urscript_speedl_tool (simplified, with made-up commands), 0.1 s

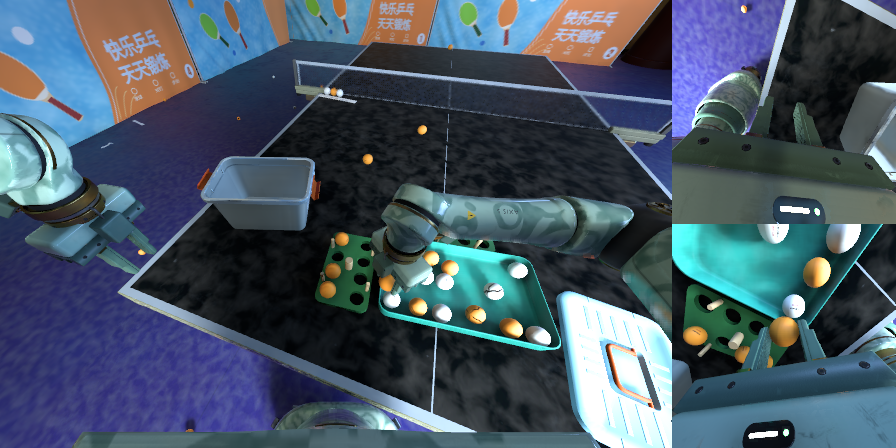R 113 443 215, 1 100 1, 48 0 -88, 38. L -348 340 208, 0 100 0, 22 0 97, 30. Base. Head 0 50. Camera 1300, 0 77 64, 100 0 0

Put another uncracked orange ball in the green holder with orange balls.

right: speedl(in_tool([-0.166, -0.074, 0.059, 0.00, 0.00, 0.00]), a=5)
right: rq_move(170)
left: speedl(in_tool([0.000, 0.000, 0.000, 0.00, 0.00, 0.00]), a=5)
left: rq_move(186)
set_base([0.000, 0.000, 0.00])
set_head([0.00, 0.00])
